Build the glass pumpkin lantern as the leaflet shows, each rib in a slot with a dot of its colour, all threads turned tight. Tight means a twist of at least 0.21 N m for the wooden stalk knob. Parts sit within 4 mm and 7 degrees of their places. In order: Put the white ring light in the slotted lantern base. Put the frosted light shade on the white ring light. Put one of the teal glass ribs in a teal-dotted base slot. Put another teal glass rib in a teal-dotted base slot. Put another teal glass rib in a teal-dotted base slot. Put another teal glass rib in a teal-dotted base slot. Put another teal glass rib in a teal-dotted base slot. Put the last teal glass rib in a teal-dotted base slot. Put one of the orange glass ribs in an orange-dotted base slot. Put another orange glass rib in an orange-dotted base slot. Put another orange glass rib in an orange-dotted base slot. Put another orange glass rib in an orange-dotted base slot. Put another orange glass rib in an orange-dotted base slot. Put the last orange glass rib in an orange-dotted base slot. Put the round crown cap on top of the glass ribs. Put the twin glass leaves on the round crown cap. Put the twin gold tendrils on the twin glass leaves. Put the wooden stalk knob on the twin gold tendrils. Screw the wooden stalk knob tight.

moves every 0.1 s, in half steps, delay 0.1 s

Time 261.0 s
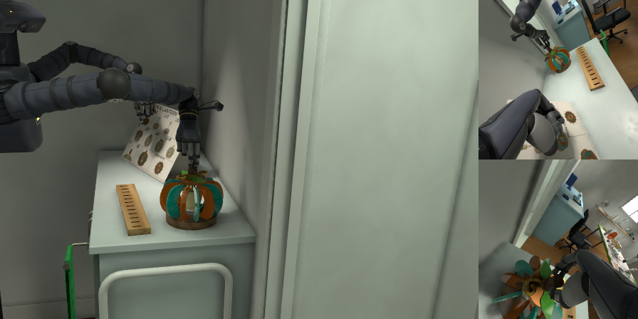C517 R467610607500600499528499404024t515526624i524565625m506565624r490543556l478541551e412544569 L403602719500600500440500580000t521456580i517452625m506457574r490460566l478461559e318540765

R498500500500398500500
R496500500500396502500t499499499m500501500e470488411
R498500498500396502500t500499500i500501500r500499502l500499501
R500500500502396500500i500501500m500501501r500499504l501497503
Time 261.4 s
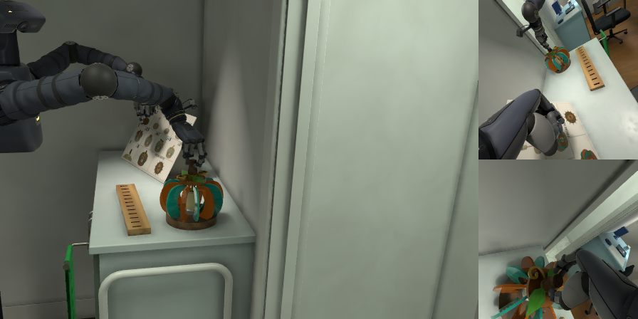C517 R466610607500600499588500453029t514524624i524568625m506568624r490542557l478541551e406542550 L403602719500600500440500580000t521456580i517452625m506457574r490460566l478461559e318540765

R500500500502396500500i500501500l501498505e460516412
R498500500502398502500t501500500i500501500m500501501r500499506
R500498500502408500500
R502498500502418500500m500501500r500499505l500500502e478520461
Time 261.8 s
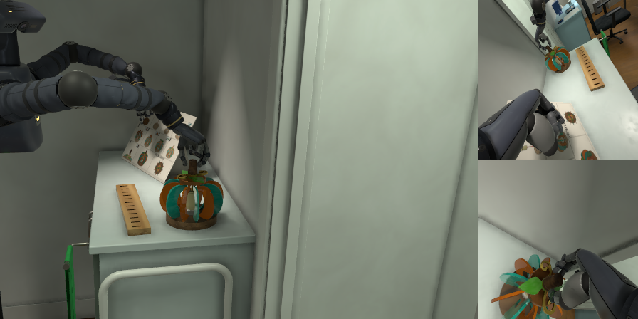C517 R466610607500600499596500527031t515524624i524570625m506569626r490541563l479539556e398546534 L403602719500600500440500580000t521456580i517452625m506457574r490460566l478461559e318540765

R502500500502422500500r500500502
R502500500502426500500r500500502l500500502
R502500500502428500500
R502500500502428502500l500500502e512548503
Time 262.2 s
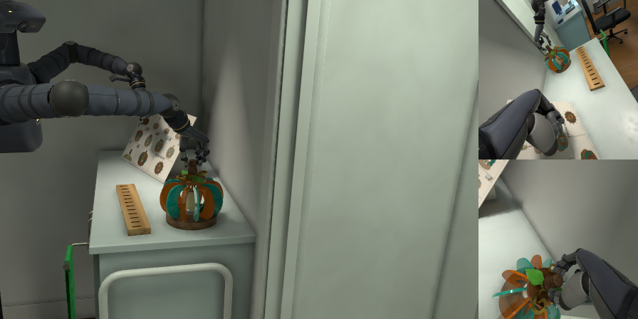C517 R466610607500600499566500575031t515524624i524570625m506570625r490540566l478539558e397551531 L403602719500600500440500580000t521456580i517452625m506457574r490460566l478461559e317540765

R500500498500422502500e521562515
R500502498500416500500
R502502500500408500500l501500500
R500500502500400500500
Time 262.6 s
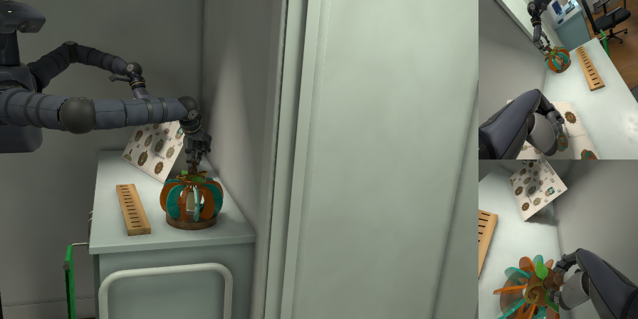C517 R466610606500600499508501600031t515524624i524570625m506570625r490540566l478539560e403562538 L403602719500600500440500580000t521456580i517452625m506457574r490460566l478461559e317540765

R500500502500396500500
R500500502500398500500e548500614
R500500502498414500500
R500496500498434500500
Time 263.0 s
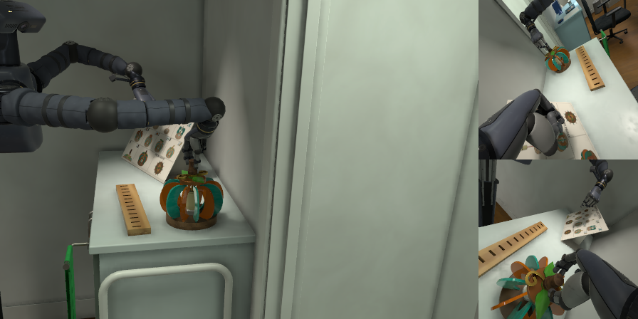C517 R467610607500600501439499579031t515524624i524570625m506570625r490540566l479539559e413563560 L403602719500600500440500580000t521456580i517452625m506457574r490460566l478461559e317540765

R498498498498462500500
hold
hold
hold
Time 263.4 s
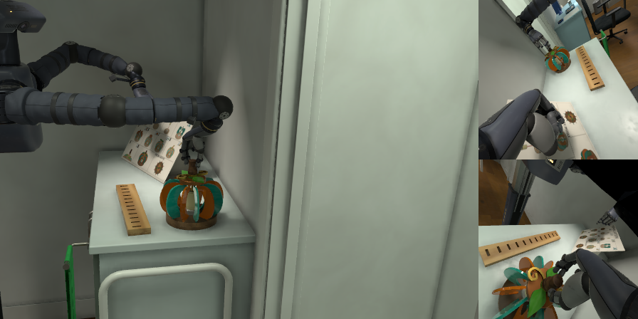C517 R466610607500600501427499568031t515524624i524570625m506570625r490540566l479539559e414563567 L403602719500600500440500580000t521456580i517452625m506457574r490460566l478461559e318540765

hold
hold
R500500502
R500500502
